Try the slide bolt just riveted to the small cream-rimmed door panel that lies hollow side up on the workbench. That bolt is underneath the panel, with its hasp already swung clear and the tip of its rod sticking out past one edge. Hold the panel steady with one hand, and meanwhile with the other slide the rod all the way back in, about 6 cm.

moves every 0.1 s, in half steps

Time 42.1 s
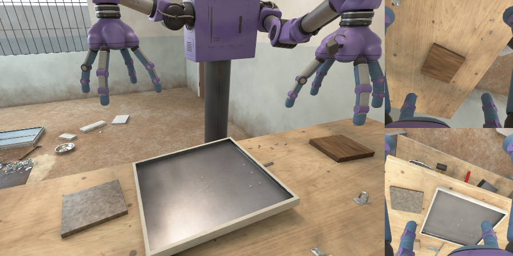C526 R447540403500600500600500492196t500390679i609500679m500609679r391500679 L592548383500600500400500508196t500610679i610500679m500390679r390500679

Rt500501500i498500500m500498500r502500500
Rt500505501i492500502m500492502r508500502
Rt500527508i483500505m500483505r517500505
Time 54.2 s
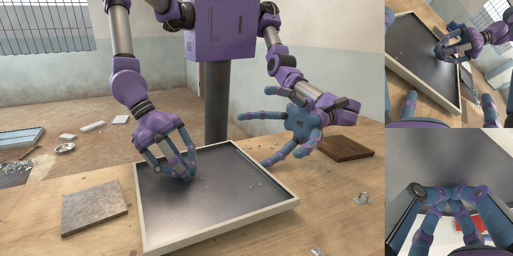C526 R493586361553577465584454527001t500493676i509504678m497514681r485499681 L547563372407504464496400499195t500610679i610500679m502395680r390500679

hold
Lm499498499
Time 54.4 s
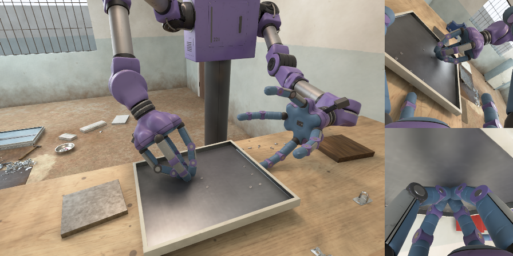C526 R493586361553577465584454527001t500493676i509504678m497514681r485499681 L547563372407504464497400499196t500610679i610500679m500391679r390500679

hold
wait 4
L498502489
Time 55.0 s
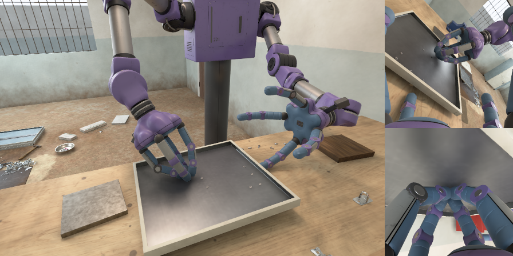C526 R493586361553577465584454527001t500493676i509504678m497514681r485499681 L547563372407504464496400499196t500610679i610500679m500390679r390500679

L499502482
L497502479
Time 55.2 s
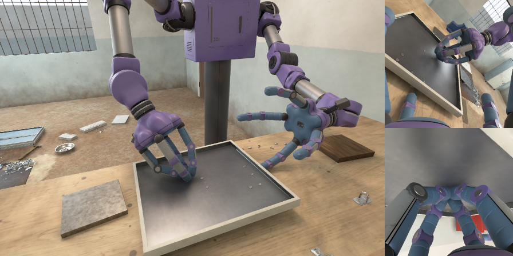C526 R493586361553577465584454527001t500493676i509504678m497514681r485499681 L547563370407504464497400499196t500610679i610500679m500390679r390500679

L498502480
L494502485
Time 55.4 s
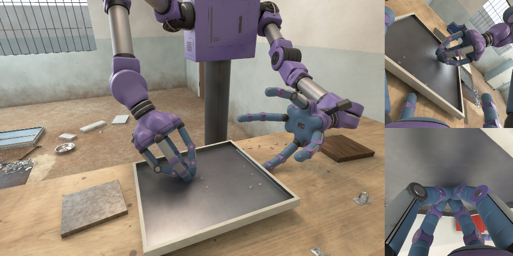C526 R493586361553577465584454527001t500493676i509504678m497514681r485499681 L546563368407503464497400499196t500610679i610500679m500390679r390500679

L489504490502498499500
L486504492
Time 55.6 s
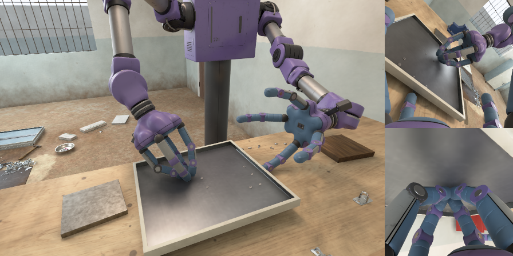C526 R493586361553577465584454527001t500493676i509504678m497514681r485499681 L545563368407504464497400499196t500610679i610500679m500390679r390500679

L487504494
L490502494
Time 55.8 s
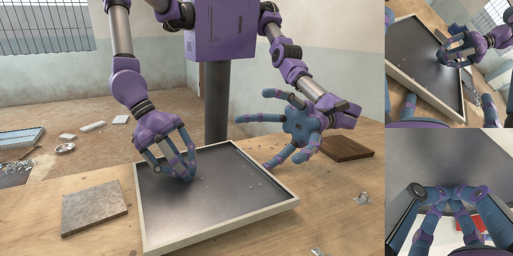C526 R493586361553577465584454527001t500493676i509504678m497514681r485499681 L544563367407504463497400498196t500610679i610500679m500390679r390500679

L491502496
L490500494
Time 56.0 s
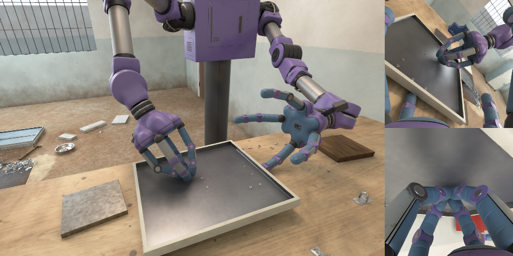C526 R493586361553577465584454527001t500493676i509504678m497514681r485499681 L543563367407504463496400498196t500610679i610500679m500389678r390500679

L488500496
L488500496499498503500m500502501
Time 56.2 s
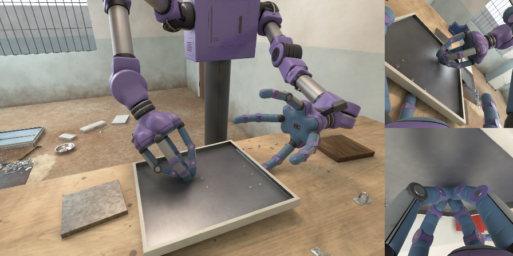C526 R493586361553577465584454527001t500493676i509504678m497514681r485499681 L543563367407505463495400498196t500610679i610500679m500388678r390500679

R506538506 L485500495
L484502496m501504502
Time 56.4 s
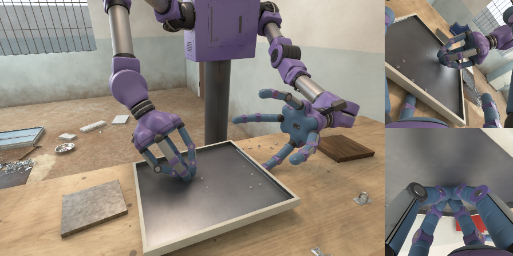C526 R494586361553577465585454527001t500493676i509504678m497514681r485499681 L542563366408506462495400498196t500610679i610500679m499388678r390500679

L482502497
L481502500m503505502
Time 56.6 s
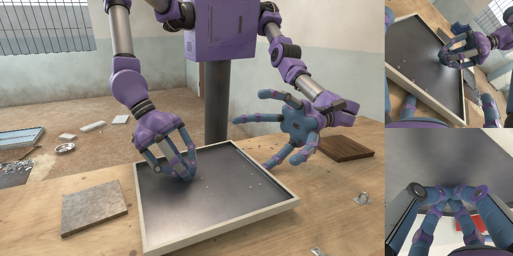C526 R494586361553577465585454527002t500493676i509504678m497514681r485499681 L542563366408507462493400497196t500610679i610500679m498388678r390500679

Lm503505502
Lm503506502
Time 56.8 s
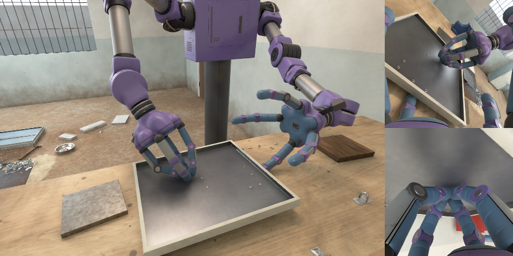C526 R494586361553577465585454527002t500493676i509504678m497514681r485499681 L542563366408508462493400496196t500610679i610500679m498388678r390500679

Lm504506503
Lm504506503
L481500500m504507503
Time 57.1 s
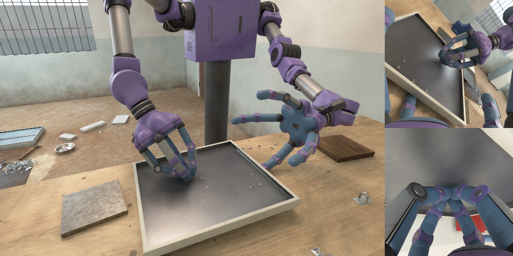C526 R494586361553577465585454527001t500493676i509504678m497514681r485499681 L542564366408508462492400496196t500610679i610500679m498388678r390500679

L477500500494498510500
L474498499m505507503
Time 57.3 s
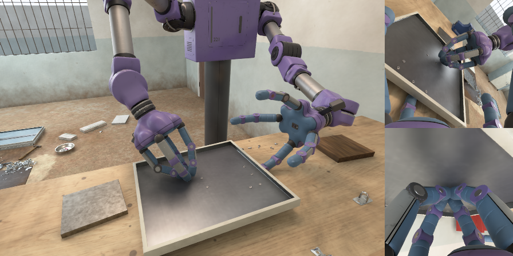C526 R494586361553577465585454527001t500493676i509504678m497514681r485499681 L541564365408509462492400496196t500610679i610500679m499389678r390500679

L475498501
R504540507
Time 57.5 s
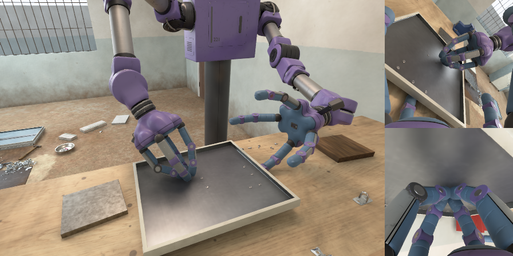C526 R494586361553577465585454527002t500493676i509503678m497514681r485499681 L540564365408510461491400496196t500610679i610500679m498388678r390500679

hold
Lm506509504
hold
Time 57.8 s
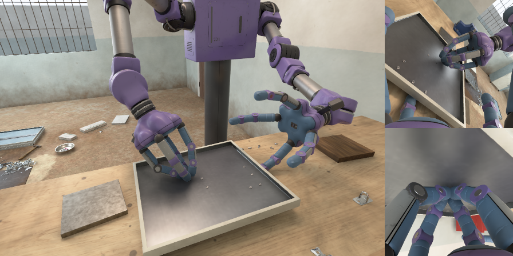C526 R493586361553577465585454527002t500493676i509504678m497514681r485499681 L540564365408510461491401495196t500610679i610500679m499388678r390500679

Lm506510504
L476498503m507510504
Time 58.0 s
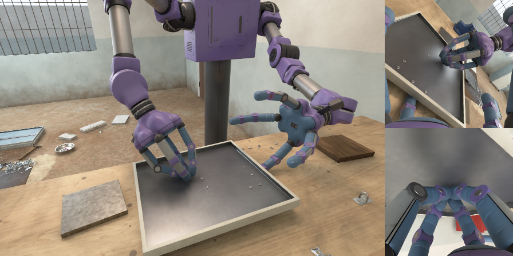C526 R493586361553577465585454527002t500493676i509504678m497514681r485499681 L540564365408510461491401495196t500610679i610500679m499389678r390500679

L474498504
L473496505m507510504
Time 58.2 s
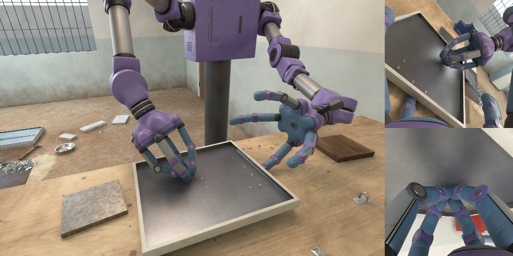C526 R493586360553577465585454527002t500493676i509503678m497514681r485499681 L540564365408511461491401494196t500610679i610500679m499388678r390500679

Lm507511504
L473498505
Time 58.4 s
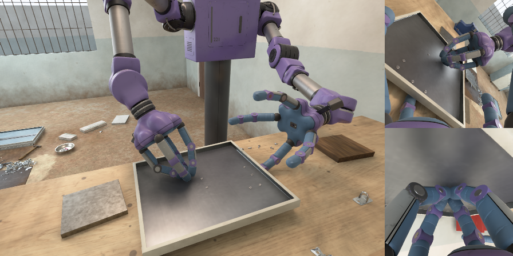C526 R493586360553577465585454527002t500493676i509503678m497514681r485499681 L540564365409511461490401494196t500610679i610500679m500388678r390500679

Lm507512504
hold
hold
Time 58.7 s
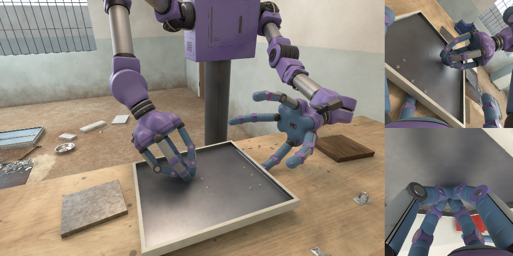C526 R493586360553577465585454527002t500493676i509503678m497514681r485499681 L540564365409512461490401494196t500610679i610500679m500389678r390500679

R504532507t500490503i508496501m503503498r498501498 L497500511m506512504
R501522506t500479502i524496501m503515499r485501499 L520502514
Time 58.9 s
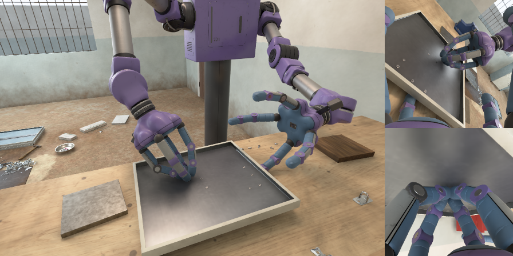C526 R493586360553577465585454527002t500492676i509504677m497514680r485499681 L540564365408511461491401494196t500610679i610500679m502390679r390500679

R497496507t500463503i543496501m503530501r470501501 L539500519
R491464505t500448504i552495500m501532500r468500499 L553492522
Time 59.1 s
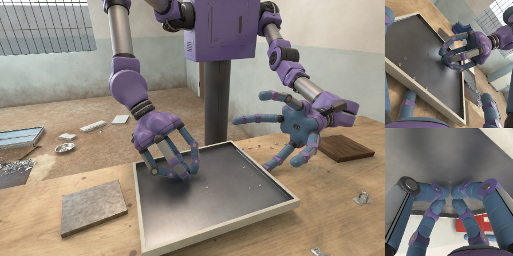C526 R493585361553578466585454527027t500481673i522503675m500527680r473500680 L544564367408506462494400497194t500610679i610500679m506396681r390500679

R488438503t500460502i549495499 L564486522m501503501
R486426504t500472499i524498499m500511499 L569478522m495494498
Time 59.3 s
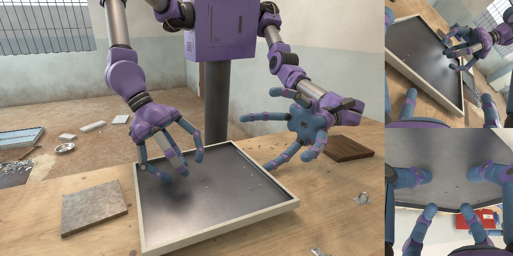C526 R492579361553578467585454526080t500446677i557499676m500545679r455500679 L551563369408505461496400498190t500610679i610500679m506400682r390500679

R479420508t500498501i497500502 L570462523m494491497
R472424512t500508503i486501504 L565448524m495492497
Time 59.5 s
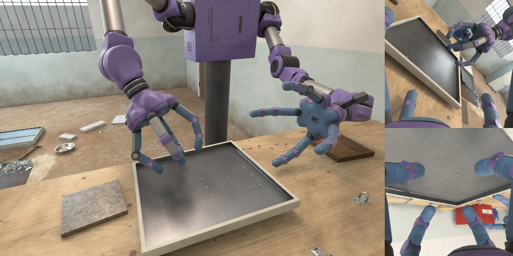C526 R490571362553578467585454527091t500438676i564499676m500549679r451500679 L558559371408504461496400498195t500610679i610500679m502395681r390500679

R465434512t500511503i486501503 L558440519
R465444512t500507501i492501501 L550438517
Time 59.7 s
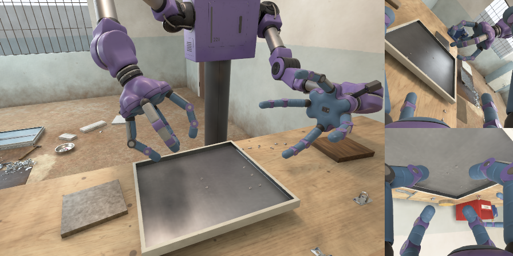C526 R486564363553578466585454527083t500447679i553499679m500549679r450500679 L565553373408504461496400498196t500610679i610500679m500391679r390500679

R471462510 L536442513
R481476507 L526454508
